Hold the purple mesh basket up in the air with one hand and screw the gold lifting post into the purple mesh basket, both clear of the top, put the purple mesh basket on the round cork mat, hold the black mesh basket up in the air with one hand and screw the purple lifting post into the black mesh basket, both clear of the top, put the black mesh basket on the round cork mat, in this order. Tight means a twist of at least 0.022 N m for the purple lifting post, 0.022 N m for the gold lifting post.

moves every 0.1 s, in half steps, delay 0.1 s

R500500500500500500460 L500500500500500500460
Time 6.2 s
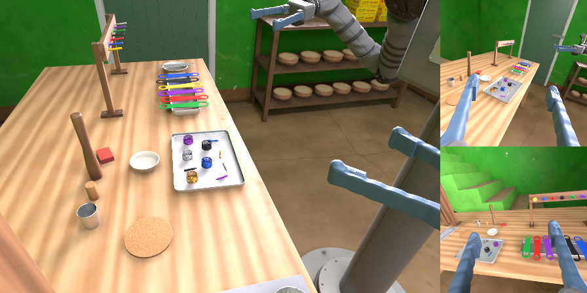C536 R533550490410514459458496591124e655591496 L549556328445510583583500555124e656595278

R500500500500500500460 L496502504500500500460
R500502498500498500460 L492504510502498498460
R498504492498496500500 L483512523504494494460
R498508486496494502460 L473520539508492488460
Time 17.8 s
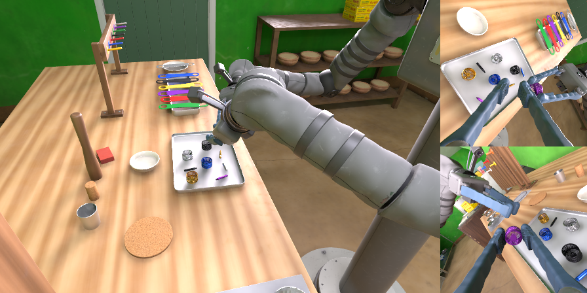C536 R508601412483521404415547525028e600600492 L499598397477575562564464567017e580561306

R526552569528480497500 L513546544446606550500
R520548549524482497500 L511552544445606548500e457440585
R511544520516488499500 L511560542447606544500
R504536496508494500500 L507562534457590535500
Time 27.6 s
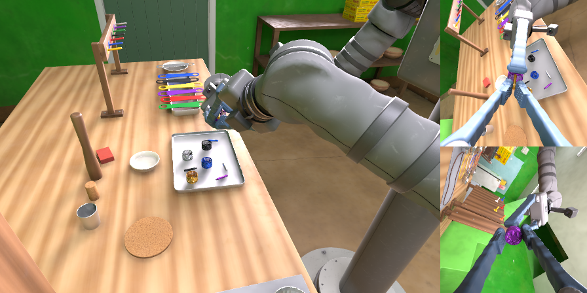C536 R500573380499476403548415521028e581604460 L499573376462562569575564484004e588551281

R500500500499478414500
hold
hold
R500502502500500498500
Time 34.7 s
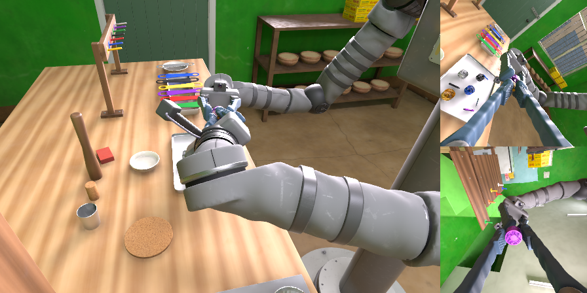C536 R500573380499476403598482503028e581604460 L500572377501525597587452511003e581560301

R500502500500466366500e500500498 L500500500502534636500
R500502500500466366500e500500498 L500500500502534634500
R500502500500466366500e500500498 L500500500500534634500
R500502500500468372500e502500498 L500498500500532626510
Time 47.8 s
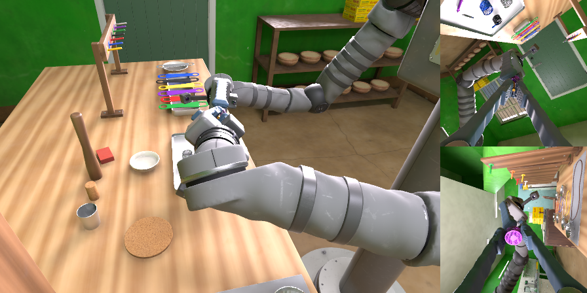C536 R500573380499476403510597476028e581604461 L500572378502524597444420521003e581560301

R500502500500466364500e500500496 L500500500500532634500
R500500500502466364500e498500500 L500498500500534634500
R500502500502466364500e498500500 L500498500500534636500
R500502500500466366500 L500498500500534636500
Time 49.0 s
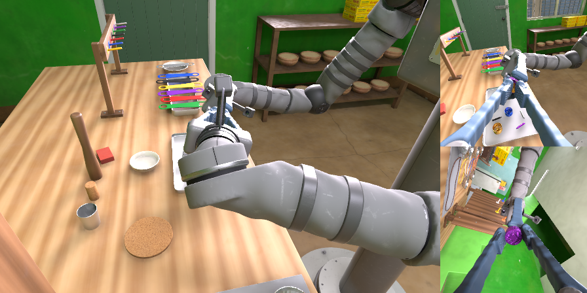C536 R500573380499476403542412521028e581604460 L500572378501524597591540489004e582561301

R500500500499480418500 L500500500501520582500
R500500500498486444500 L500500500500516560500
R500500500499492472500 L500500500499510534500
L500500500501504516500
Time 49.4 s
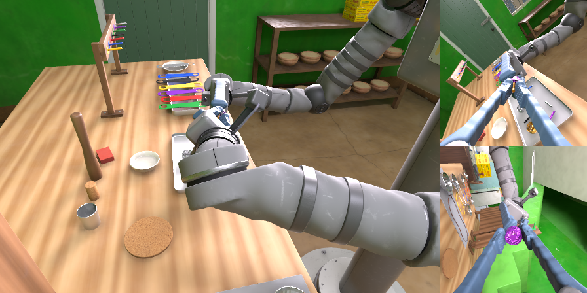C536 R500573380499476403501403524028e581604460 L500572378501524597565573481004e581560301

hold
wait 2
L498500500500500500510
hold
hold
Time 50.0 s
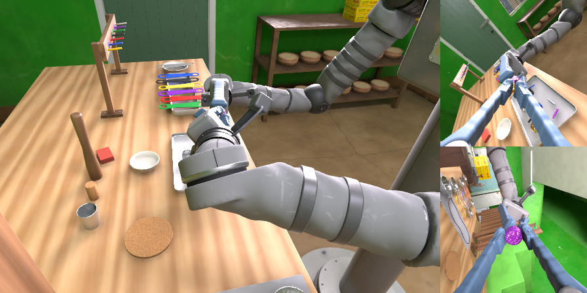C536 R500573380499476403501403524028e581604460 L500572378501524597564575481003e581560301

hold
R502500500500500498500
hold
R500500500 L502500498496498496500
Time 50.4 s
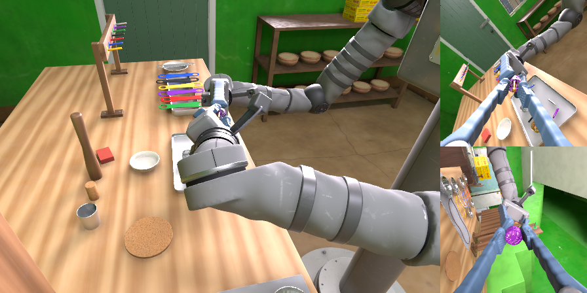C536 R500573380499476403500403524028e581604460 L500572378501524597564575481016e581560301

L502498494490494490500
L500496486481482473500e511498476
L499494474470468445500e513488462
L499492472467452421500e511480458
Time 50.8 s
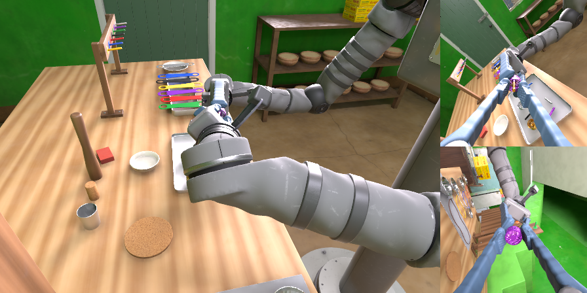C536 R500573380499476403500403524028e581604460 L500572376498532595573566480016e583560297

L499494478469440407500e505472464
L500498490475432401500e499474476
L498500498479424401500e496474488
L496500500485418402500
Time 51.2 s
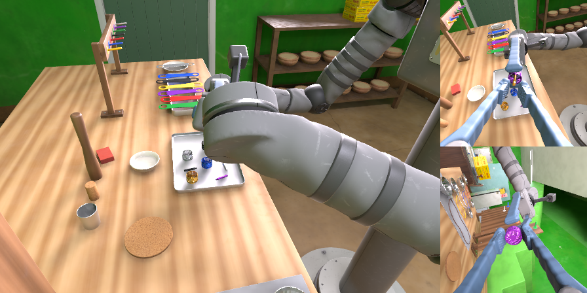C536 R500573380499476403500403524028e581604460 L500571373489553584599512505016e583555292

L496500498489412404500
L496502498493408408500
L498502498495406412500
L498502498497402416500e488488514
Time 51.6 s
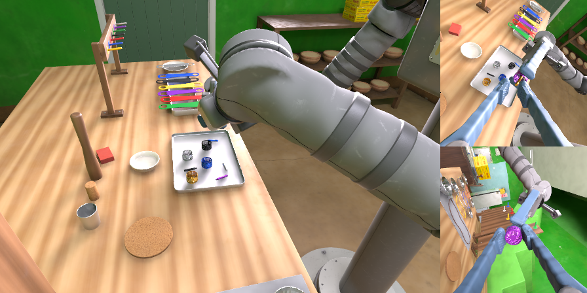C536 R500573380499476403500403524028e581604460 L499571373483568571572460556016e582551292

L498500496499398418500e487490516
L498502498502394422500e487494520
L498504502504392428500
L498506508506388432500
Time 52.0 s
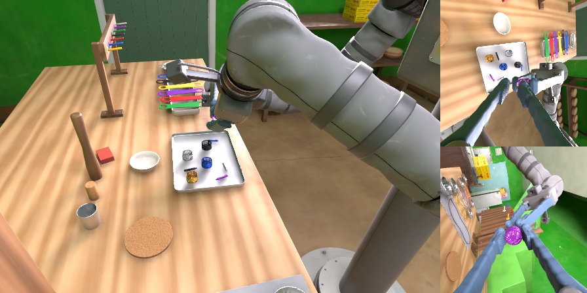C536 R500573380499476403500403524028e581604460 L499572372479579558499440580016e580550295

L500506514508386436500
L503508516508386442500
L503508516510390448500e485488522
L502506512509402456500e486476512
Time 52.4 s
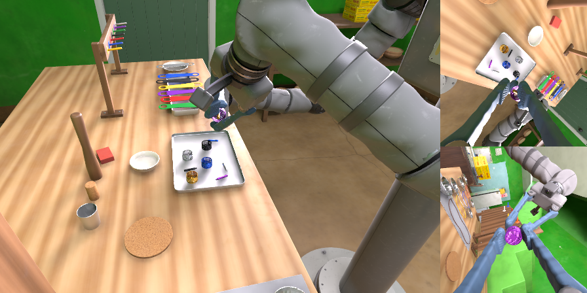C536 R500573380499476403500403524028e581604460 L499573375474586545428452550016e577550300

L502502506509424468500e490476504
L502500502505452480484e494482500
hold
L500500500500492496500
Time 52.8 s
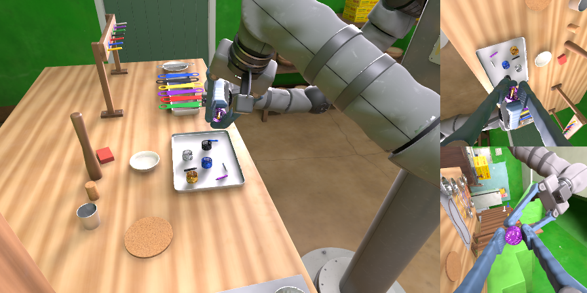C536 R500573380499476403500403524028e581604460 L499574376473589537406467511016e576546301

hold
L500500500500500500500
hold
hold
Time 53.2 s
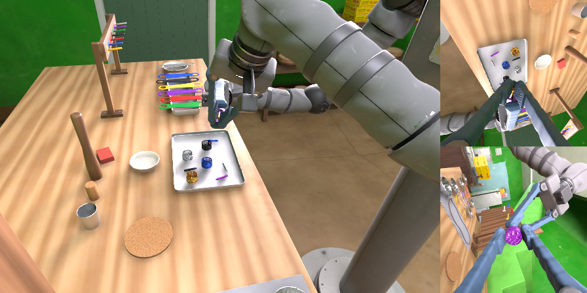C536 R500573380499476403500403524028e581604460 L499574376473589537406468509004e576546301

hold
R500500500500500500515
hold
hold
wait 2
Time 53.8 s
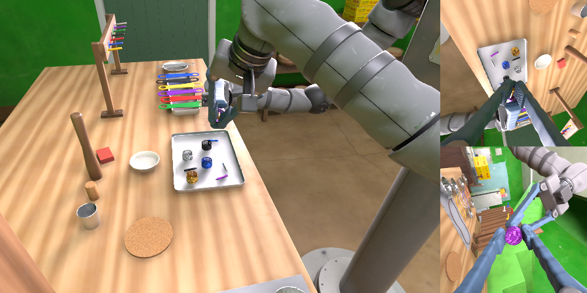C536 R500573380499476403500403524043e581604460 L499574376473589537406468509003e576546301

hold
L500500498
L500500494
L499498482498504504500
L497494462496512510500
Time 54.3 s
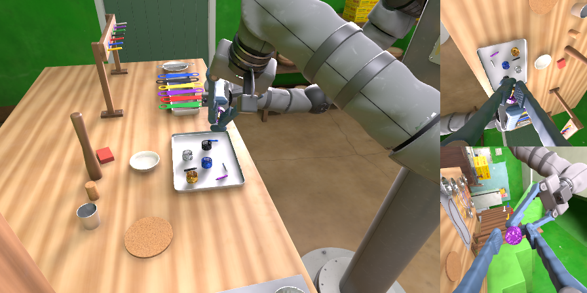C536 R500573380499476403500403524044e581604460 L499573375473589537406468509003e576546300

L480506445491528524500
L452532432479552545500
L428560430468572561500
L414574433458582571500
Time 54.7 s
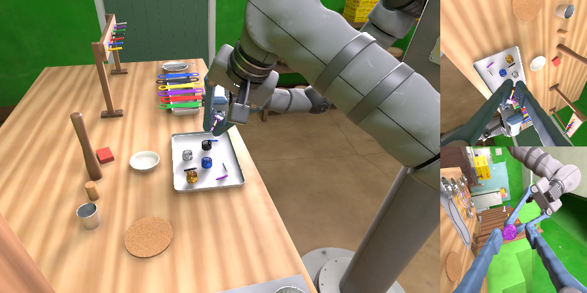C536 R500573380499476403500403524044e581604460 L494576365465586536418453533003e580548293

L408578435452582576500
L406576437446580576500
L406574439440576576500
L404574439434572576500
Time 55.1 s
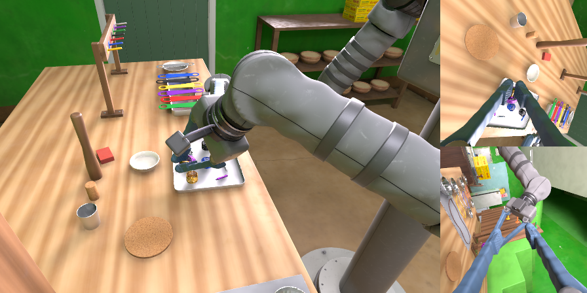C536 R500573380499476403500403524044e581604460 L477590354446576535474445579003e584555290

L408572441432566574500
L414572447432560568500
L433568458440546558500
L461562477459528539500
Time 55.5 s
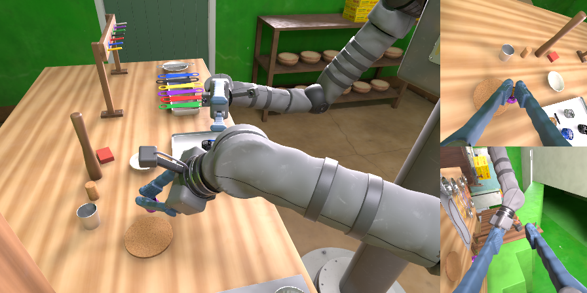C536 R500573380499476403500403524044e581604460 L461603343429562533528482594003e585560293

L486550490479514521500
L496530498
L498516502
L498506502
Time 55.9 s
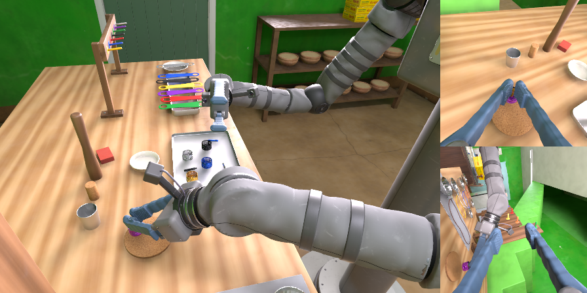C536 R500573380499476403500403524044e581604460 L457611341424557532538500592003e586564296

hold
hold
hold
L500502500
L500508500
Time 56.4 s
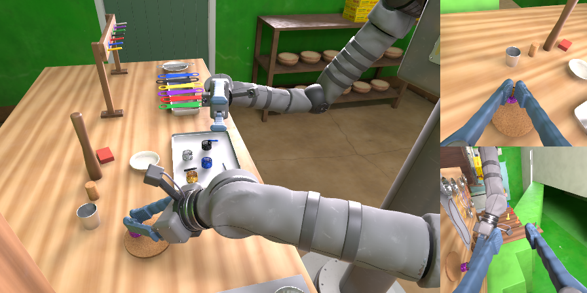C536 R500573380499476403500403524044e581604460 L457612341424557532538500592003e586564296

L500514500
L500518500
L500516500
L500514498
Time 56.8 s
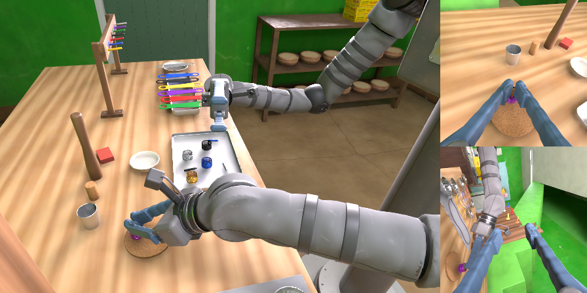C536 R500573380499476403500403524044e581604460 L457615342424557532538500592003e586565297

hold
L500506500500500500516
hold
hold
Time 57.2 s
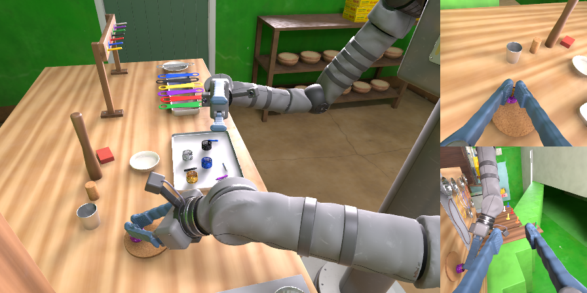C536 R500573380499476403500403524044e581604460 L457616341424557532538500592003e586565297

hold
hold
hold
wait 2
R500502504504504510500 L502498500
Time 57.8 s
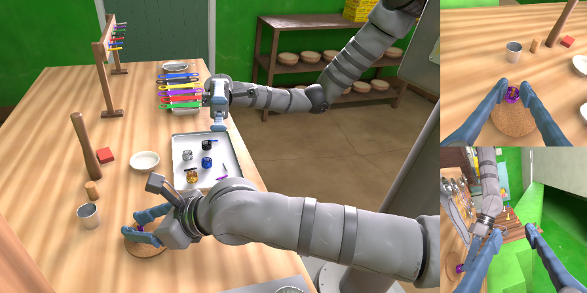C536 R500573380499476403500403524044e581604460 L457616341424557532538500592022e586565298

R498508510511508524500 L502496500
R499516520524514549500e501494534 L504494498
R497524528534518575500e502490552 L506488498
R495530536545520597500e502484568 L512478496502500500500
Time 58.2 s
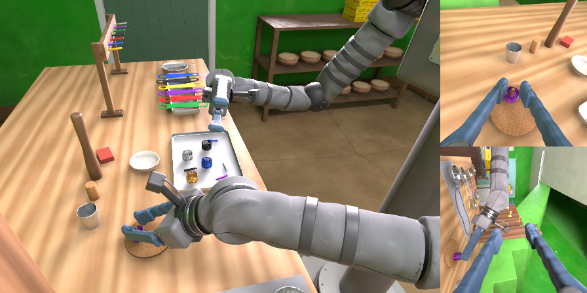C536 R500576383496488401527404511044e582603466 L458615341424557532538499592022e586565296

R495532540549516606500e502480578 L518468499508500502500
R495532542552510610500e503474580 L534464515522500501500
R497534542554502610500e503472580 L549466532534500501521
R495532544554496610500 L558470548540500501500
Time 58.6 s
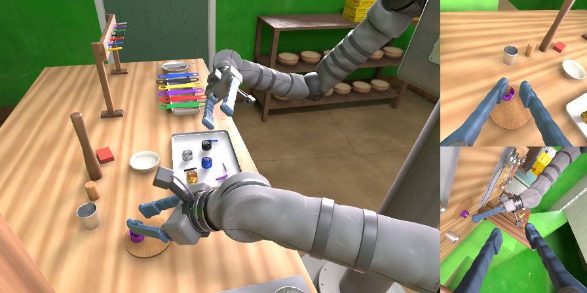C536 R499582390487515402581445481044e582599480 L463609343424553538538489592022e591567290

R495532544556490610500 L560472554544500499500
R495534544556484610500 L562472556544502499500
R495532542557478608500 L562472554544504499500
R495532542557472604500 L562472556544504497500
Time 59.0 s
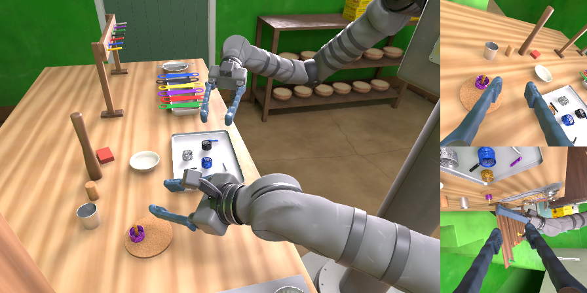C536 R498588398477537410597518482044e583592494 L474604353424541551538465586043e600575286

R493530542559468604500 L562474556544506495500
R495530542559464602500 L562474556544506495500
R495530542561460600500 L562474556544508495500
R495530542563456596500 L562474556544508493500
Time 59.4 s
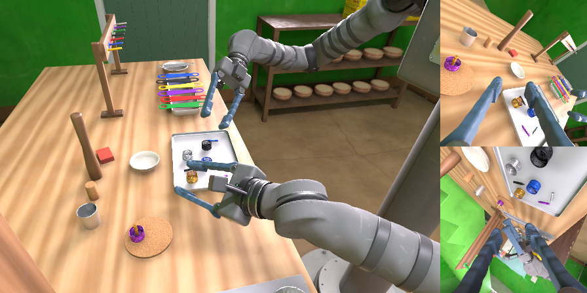C536 R497593406466551421565573520044e584582506 L486599363428529563539442571043e608582286

R495528542563452594500 L562472556542510493500
R495530542565448592500 L562474556542512491500
R495530542565446590500 L562474556542512491500
R495528540565442588500 L560476554540512491500
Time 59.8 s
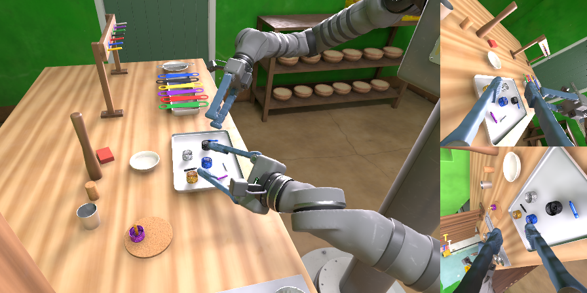C536 R496599413457559432504577564044e584571516 L497594373433515573538423551043e615589288

R495528540565440586500 L558474550536512491500
R495528538567438584500 L549478542530512491500
R495532536567438578500 L537482535524510493500
R493536522556446566500 L527488525518508495500
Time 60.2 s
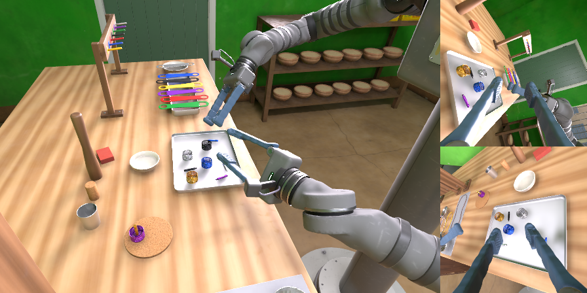C536 R496604420450562439445531578044e584560523 L506590381439504579536412532043e621595292

R488540508544456551500 L517494515512504498500
R490534498527474531500 L510496510508504498500
R492522496 L508498508
hold
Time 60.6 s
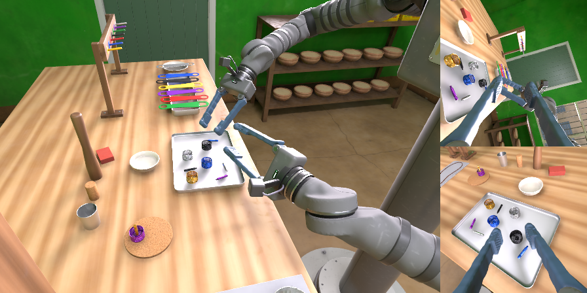C536 R494610421447562442426500568044e582559522 L509589383441500581535410526043e622597294

R498504498500500500500
L500500500
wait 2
R498504498
R496510496
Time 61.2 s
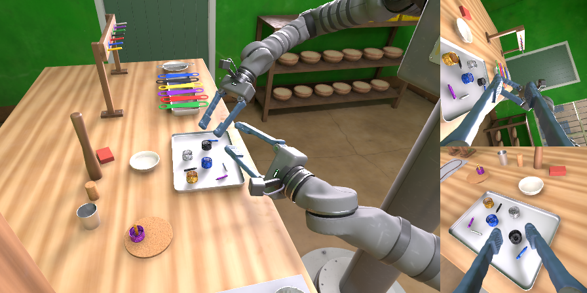C536 R494611421447562442426500568044e582560522 L509589383441500581535410526043e622597294

R490526488
R485540484
R485546484
R490540488
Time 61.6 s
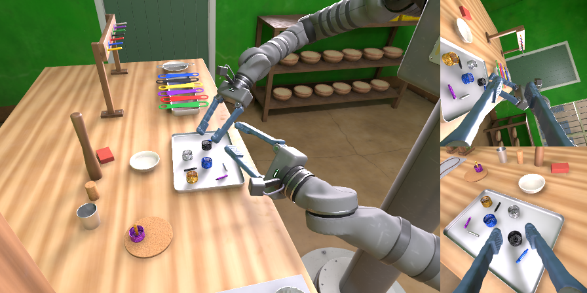C536 R491617419447562442426500568044e581565518 L509589383441500581535410526043e622597294

R494526492
R496516496
hold
hold
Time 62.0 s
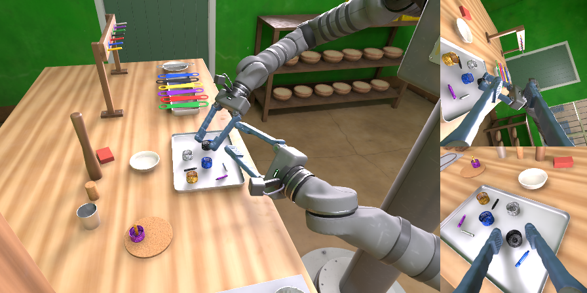C536 R490621417447562442426500568044e581568516 L509589383441500581535410526043e622597294

hold
R500500500500500500483
hold
hold
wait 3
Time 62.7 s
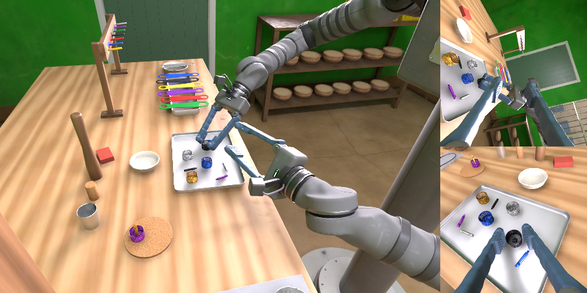C536 R490621417447562442426500568029e581568516 L509589383441500581535410526043e622597294

hold
hold
R500496500500500500496 L500500502
R500490500 L498500502
R500470500498504494500 L496500506
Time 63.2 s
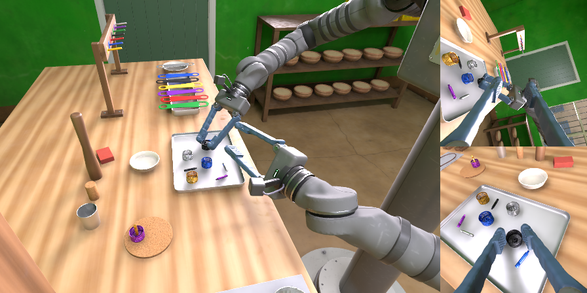C536 R490620417447562442426500568029e581568516 L509589384441500581535410526043e622597294

R500454498493512484500 L494500508
R502444490483530459500 L490500514
R503446480472548433500 L485500521
R505450472463558415500 L475500533
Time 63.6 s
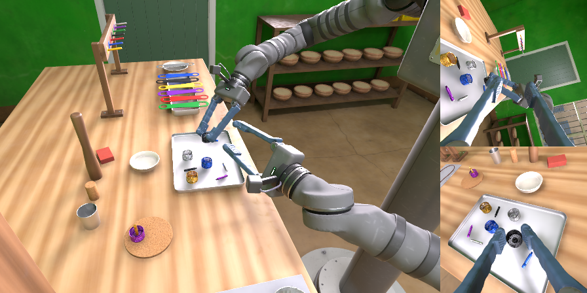C536 R491611416452567444441523578029e578567515 L507589386441500581535410526043e620597296

R507452470463562409500 L469500541
R509454470465562405500 L469500541
R509452468467560403500 L473500537
R509452468469556401500 L479500529
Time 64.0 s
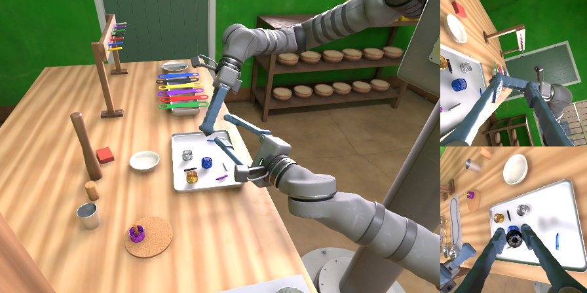C536 R492602411472577442500560580029e568569506 L502589393441500581535410526043e614596302

R509452468471554401500 L483500523
R509454468475548403500 L487500516
R509458470479540411500 L490500510
R507468476486528432500 L494502506
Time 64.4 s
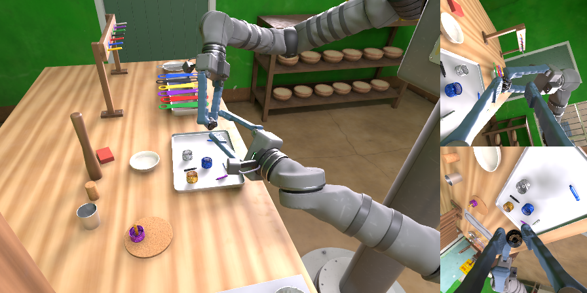C536 R493594405500574433559554560029e558569496 L500589397441500581535410526043e612595305

R505480484493516456500
R502490492497508478500 L500500502
R500496498
hold
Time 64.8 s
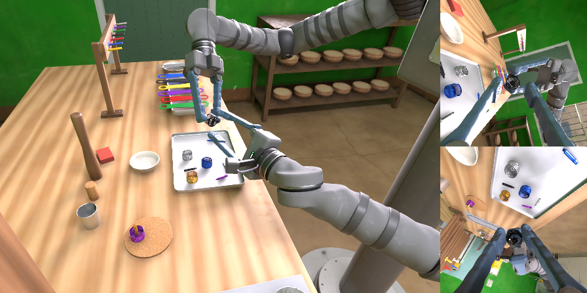C536 R494591403509571430573543553029e555568492 L499589397441500581535410526043e611595305

hold
L498500502
L494502508
L487502518
L479502527
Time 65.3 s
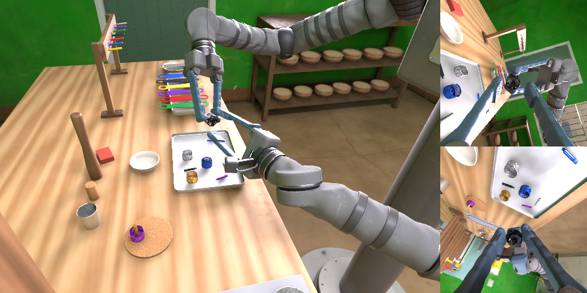C536 R494591403509571430573543553029e555568492 L498590399441500581535410526043e610595307

L477500529
L481500525
L487500516
L492500510
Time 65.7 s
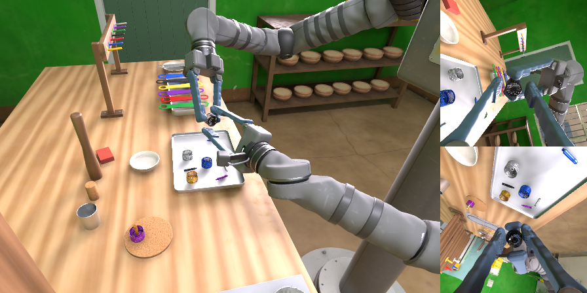C536 R494591403509571430573543553029e555568492 L495589403441500581535410526043e607594311

hold
hold
hold
L500500500500500500482
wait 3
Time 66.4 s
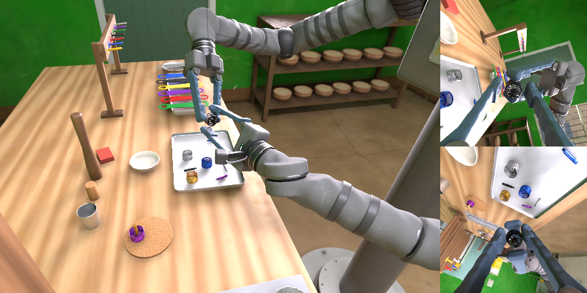C536 R494591403509571430573543553029e555568492 L494590404441500581535410526043e606594312

hold
hold
hold
L500500500500500500495
hold
